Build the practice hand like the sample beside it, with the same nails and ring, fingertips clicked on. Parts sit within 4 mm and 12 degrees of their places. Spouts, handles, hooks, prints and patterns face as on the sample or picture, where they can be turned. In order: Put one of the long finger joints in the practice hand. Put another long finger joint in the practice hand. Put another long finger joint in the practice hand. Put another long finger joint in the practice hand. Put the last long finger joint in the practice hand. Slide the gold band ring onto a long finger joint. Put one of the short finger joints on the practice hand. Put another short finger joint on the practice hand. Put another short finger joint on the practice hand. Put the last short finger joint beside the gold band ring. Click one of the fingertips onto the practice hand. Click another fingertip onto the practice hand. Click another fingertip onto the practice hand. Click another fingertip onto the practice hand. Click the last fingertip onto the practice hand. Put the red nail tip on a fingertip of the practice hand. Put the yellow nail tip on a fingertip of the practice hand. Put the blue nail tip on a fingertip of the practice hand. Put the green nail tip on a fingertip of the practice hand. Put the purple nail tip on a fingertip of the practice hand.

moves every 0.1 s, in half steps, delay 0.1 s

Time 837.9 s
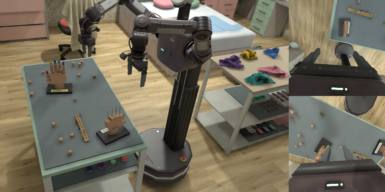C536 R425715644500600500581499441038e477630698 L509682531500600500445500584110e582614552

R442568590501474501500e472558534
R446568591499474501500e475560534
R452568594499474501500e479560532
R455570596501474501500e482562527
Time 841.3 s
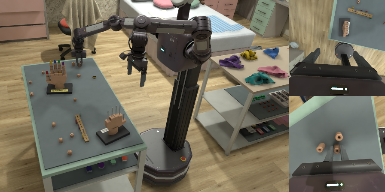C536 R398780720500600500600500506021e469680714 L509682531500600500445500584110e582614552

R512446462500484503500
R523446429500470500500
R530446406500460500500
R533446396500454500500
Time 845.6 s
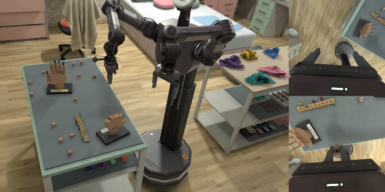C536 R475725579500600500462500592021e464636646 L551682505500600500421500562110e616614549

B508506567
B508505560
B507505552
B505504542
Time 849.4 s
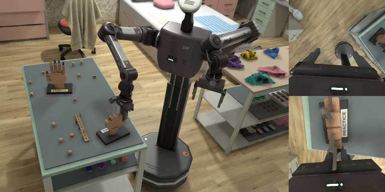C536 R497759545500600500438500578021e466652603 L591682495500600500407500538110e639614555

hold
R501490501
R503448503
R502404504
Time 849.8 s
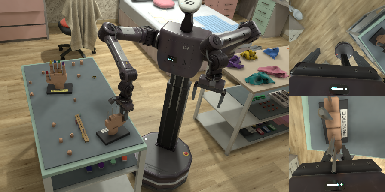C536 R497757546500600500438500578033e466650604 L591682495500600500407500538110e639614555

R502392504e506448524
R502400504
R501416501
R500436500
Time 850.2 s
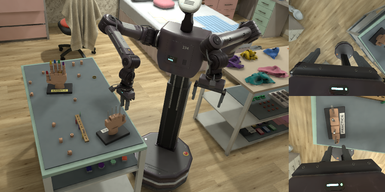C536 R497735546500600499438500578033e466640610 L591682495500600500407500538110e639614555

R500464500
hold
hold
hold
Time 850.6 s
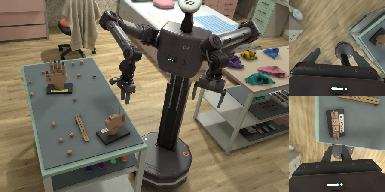C536 R497729545500600500438500578033e467638611 L591682495500600500407500538110e639614555

B500498497
B498490490
B496480480
B494469469
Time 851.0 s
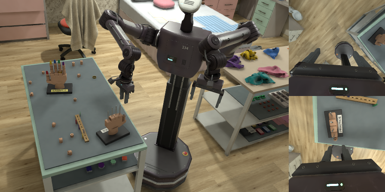C536 R492728550499600500440499580033e462638617 L585683496499600501408499540110e633614555

B492460459
B490453452
B489448446
B488444442
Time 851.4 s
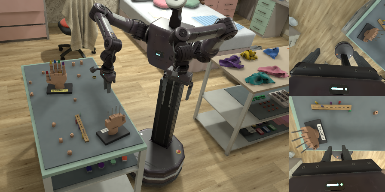C536 R461729577500600500453500588033e443639647 L545682511500600500415500553110e603614561

B487442440
B487442439
B487444441
B488447445
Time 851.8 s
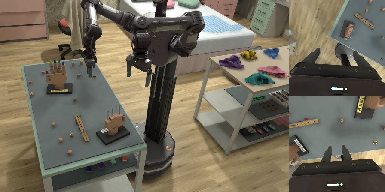C536 R431729617500600500470500595033e426638689 L501682536500600500427500568110e567614575

B490452451
B492460458
B494469466
B496478476
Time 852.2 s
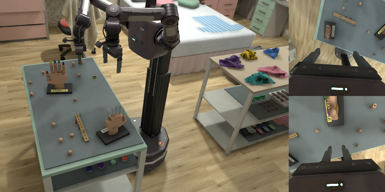C536 R413729649500600499483501599033e418638720 L472682560501600500437501577110e543614588

B498488487
hold
hold
hold
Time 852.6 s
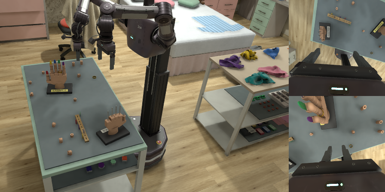C536 R411729653500600500485500599033e418638725 L468682563500600500438500579110e539615591

hold
hold
hold
hold
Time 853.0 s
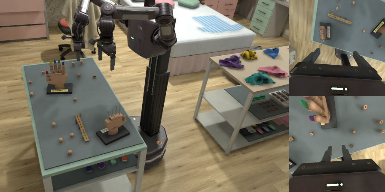C536 R411729654500600500485500599033e418639725 L468682563500600500438500579110e539614591

hold
hold
hold
R475518513500500500505
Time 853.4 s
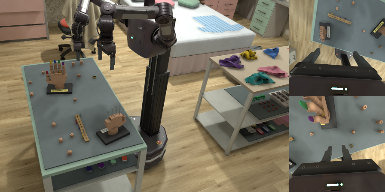C536 R411729654500600500485500599033e418639725 L468682563500600500438500579110e539614591

R445540526
R424554534
R416560538
R413564538
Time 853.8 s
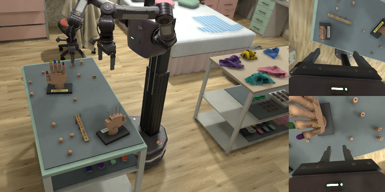C536 R396740660500600500485500599038e415645728 L468682563500600500438500579110e539614591

R413562538e484548497
R414560536e483560495
R416562538e485560490
R415562539e488562481
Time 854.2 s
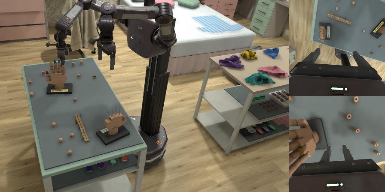C536 R376754668500600500485500599038e412656728 L468682563500600500438500579110e539614591

R414560536
R420558533e493556462
R431550527e499556453
R453540520
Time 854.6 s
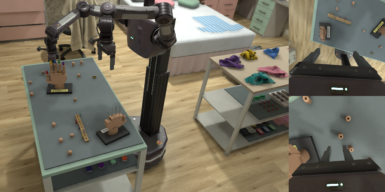C536 R357768676500600500485500599038e410668721 L468682563500600500438500579110e539614591

R472530513
R489516506
hold
hold
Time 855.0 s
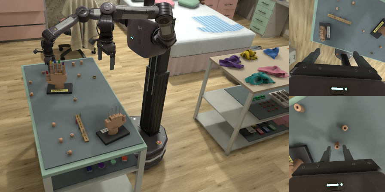C536 R353772677500600500485500599038e411672718 L468682563500600500438500579110e539614591

hold
hold
hold
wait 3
R507516501
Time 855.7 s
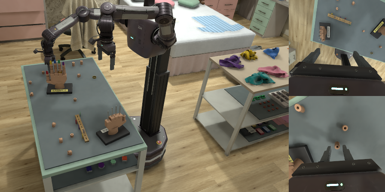C536 R353772677500600500485500599038e411672718 L468682563500600500438500579110e539614591

R509534502
R506534502
R504526501500500500462
R504512501
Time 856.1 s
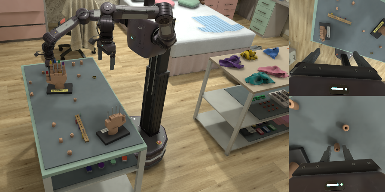C536 R354779677500600500485500599038e411676716 L468682563500600500438500579110e539614591

hold
hold
hold
R504498501
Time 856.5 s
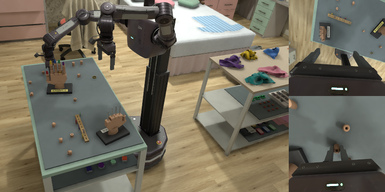C536 R354780678500600500485500599020e411677716 L468682563500600500438500579110e539614591

R506494500
R514468496
R526440491
R551424478
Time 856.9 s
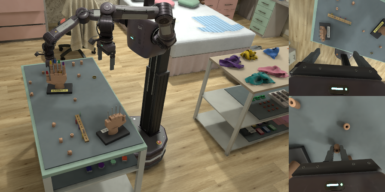C536 R356773676500600500485500599020e410672720 L468682563500600500438500579110e539614591

R575418467
R583416461
R585416458e505454512
R585416458
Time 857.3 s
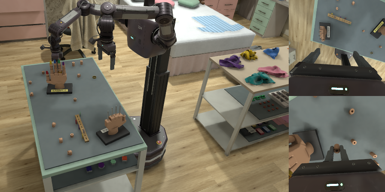C536 R373755668499600499485500599020e411661728 L468682563500600500438500579110e539614591

R585416461e508452494
R585416461e513438482
R584416459e517434478
R581420462e520438475
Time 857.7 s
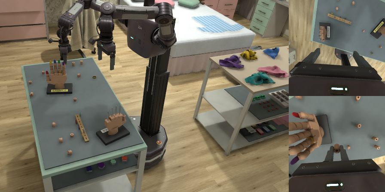C536 R391737659499600500485500599020e414648728 L468682563500600500438500579110e539614591

R574428464e524438473
R556444472e523450475
R539462483e514470481
R519482493
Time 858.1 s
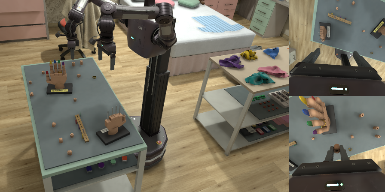C536 R404724653499600500485500599020e418637724 L468682563500600500438500579110e539614591

R506494500
hold
hold
hold
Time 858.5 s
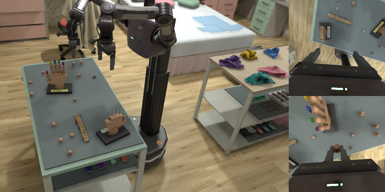C536 R404723653500600500485500599020e418637724 L468682563500600500438500579110e539614591

hold
B500502502
B502510510
B503521521
B505531532
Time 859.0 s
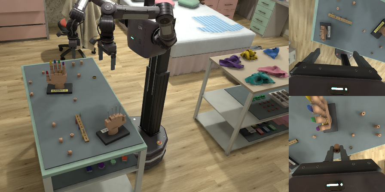C536 R405724649500600499483501599020e420637717 L471682561501600499437501577110e544614587

B506540542
B507548550
B507554555
B507558559
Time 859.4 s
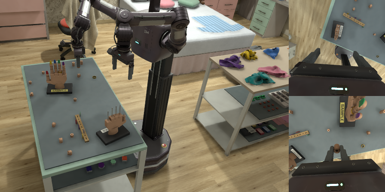C536 R424724614500600500470500595020e428637681 L501682535500600500427500568110e571614572

B506560561
B506559561
B507557559
B507553555
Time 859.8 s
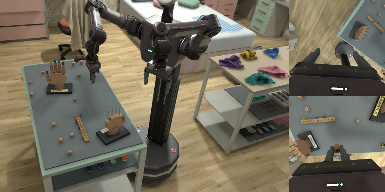C536 R455723573500600500452500588020e447637641 L546682510500600500415500553110e608614559

B506548550
B505540542
B504531532
B503520521
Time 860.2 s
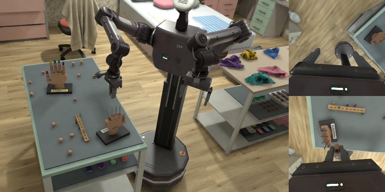C536 R485723545499600500440499580020e464637614 L584683496500600500408500540110e635614555

B502510511
hold
hold
hold
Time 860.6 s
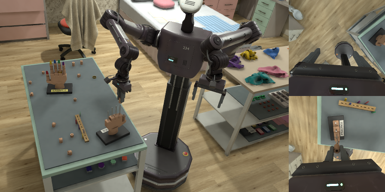C536 R490723541500600500438500578020e467637610 L590682495500600500407500538110e638614554

hold
hold
hold
hold
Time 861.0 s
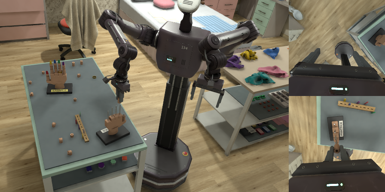C536 R490723541500600500438500578020e467637610 L590682495500600500407500538110e638614554

hold
R499502504
R502514504
R503526505500502500500
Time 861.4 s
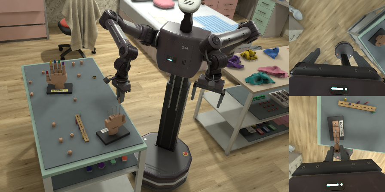C536 R490724541500600500438500578020e467638610 L590682495500600500407500538110e638614554

R502528504
R501526501
R501536501
R499554504
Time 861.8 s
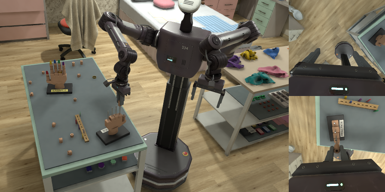C536 R491731541500600500439500579020e466641608 L590682495500600500407500538110e638614554

R500558503
R500554503
R500538503
R500522503
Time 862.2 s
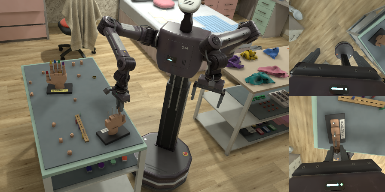C536 R491743541500600500439500579020e465646606 L590682495500600500407500538110e638614554

R500510503
hold
hold
hold
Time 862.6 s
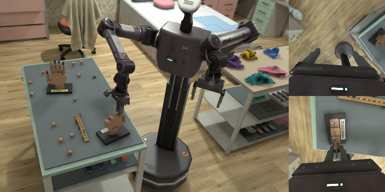C536 R491745541500600500439500579020e465647605 L590682495500600500407500538110e638614554

R500500503500500500513
hold
hold
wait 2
R500498503
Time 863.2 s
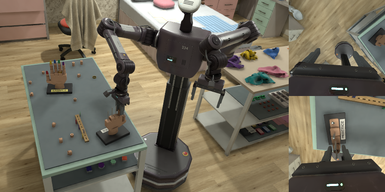C536 R491745541500600500439500579033e465647605 L590682495500600500407500538110e638614554

R500476503
R500436503e509466508
R501414501
R503422503
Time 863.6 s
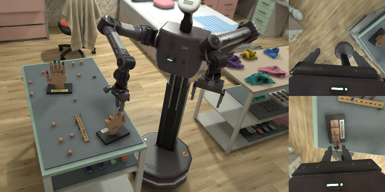C536 R490734541500600500439500579033e466641608 L590682495500600500407500538110e638614554

R503448503
R501476501
hold
hold
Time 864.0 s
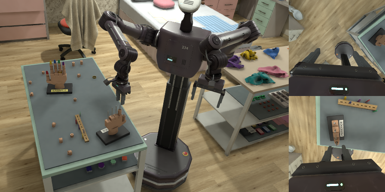C536 R491727541500600500439500579033e466639609 L590682495500600500407500538110e638614554

R500500503
hold
hold
R500500503
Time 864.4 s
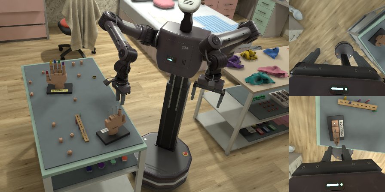C536 R491727541500600500439500579033e466639609 L590682495500600500407500538110e638614554

hold
hold
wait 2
B500498498
B499493491
